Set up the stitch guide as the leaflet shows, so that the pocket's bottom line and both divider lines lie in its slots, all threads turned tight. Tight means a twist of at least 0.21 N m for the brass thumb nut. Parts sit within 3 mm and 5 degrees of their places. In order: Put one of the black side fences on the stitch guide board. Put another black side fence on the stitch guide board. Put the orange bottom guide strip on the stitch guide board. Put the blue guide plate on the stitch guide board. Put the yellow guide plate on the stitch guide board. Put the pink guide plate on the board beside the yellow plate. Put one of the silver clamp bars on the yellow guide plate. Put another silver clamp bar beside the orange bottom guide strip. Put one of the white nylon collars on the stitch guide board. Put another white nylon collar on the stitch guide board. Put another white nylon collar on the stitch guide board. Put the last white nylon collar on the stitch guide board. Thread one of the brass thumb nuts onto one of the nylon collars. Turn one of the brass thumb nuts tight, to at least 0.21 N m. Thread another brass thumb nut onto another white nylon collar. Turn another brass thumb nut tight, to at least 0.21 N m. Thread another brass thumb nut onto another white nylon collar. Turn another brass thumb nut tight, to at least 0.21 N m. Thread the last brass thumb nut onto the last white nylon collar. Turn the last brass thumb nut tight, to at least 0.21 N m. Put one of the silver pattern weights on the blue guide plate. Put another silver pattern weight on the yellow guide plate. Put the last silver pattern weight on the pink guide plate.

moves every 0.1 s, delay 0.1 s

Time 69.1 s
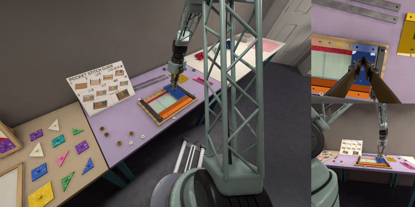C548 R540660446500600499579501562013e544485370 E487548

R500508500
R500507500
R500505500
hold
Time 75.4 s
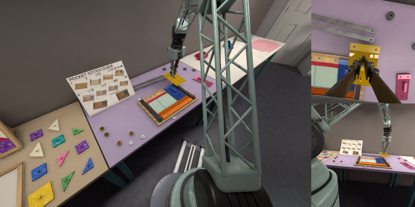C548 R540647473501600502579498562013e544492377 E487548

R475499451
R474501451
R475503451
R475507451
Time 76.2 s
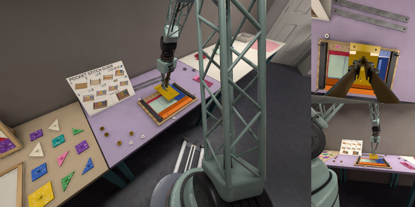C548 R520651433501600502579498562013e532475358 E487548

R495516490
R499510498
hold
R500500500499500500500
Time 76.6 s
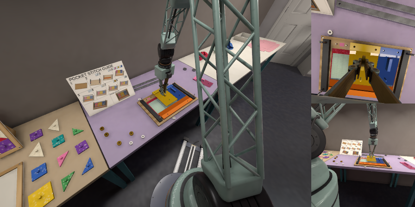C548 R517658427501600500579500562013e529477360 E487548

hold
hold
R500501501
R500503501
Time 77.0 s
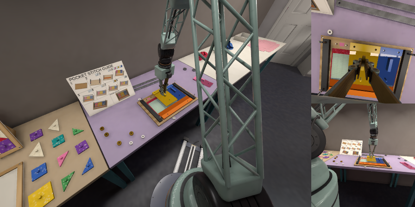C548 R517658427501600499579500562013e529478361 E487548

R500505500
R500505500
R500505500
R500506500
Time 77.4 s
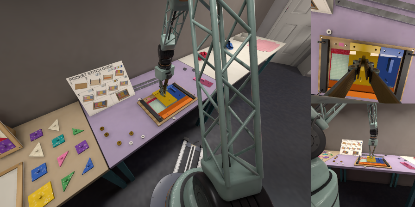C548 R517660427501600499579500562013e529479362 E487548

R500507500
R500507500
R500505500
hold
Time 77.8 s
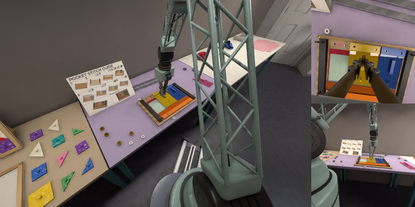C548 R517663427501600499579500562013e529480364 E487548

hold
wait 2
R500501500500500500513
hold
hold
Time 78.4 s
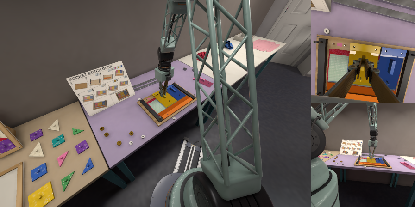C548 R517663427501600499579500562013e528481364 E487548

hold
hold
hold
R500494500
R500485500
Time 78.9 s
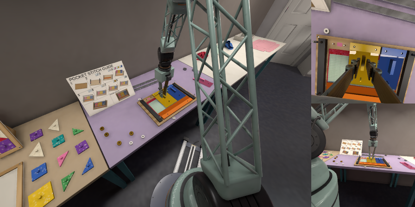C548 R517664427501600499579500562026e528481364 E487548

R504475502
R511467507
R523470514500499500506
R536483523
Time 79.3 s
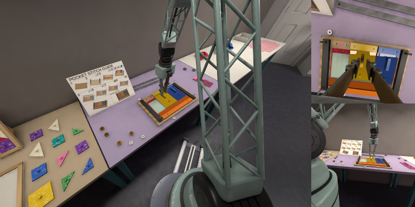C548 R518654428501600500579500562026e531476359 E487548

R544496528499499500500
R548500530499498500500
R548500530
R548501530501498499500
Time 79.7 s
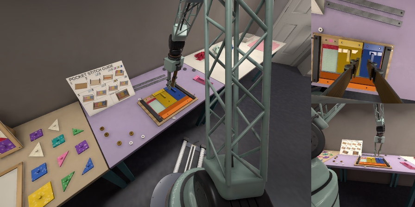C548 R535649439500600498577501564032e541477362 E487548

R547501529
R547500529502498499500
R547501530502498499500
R547501529501498499500
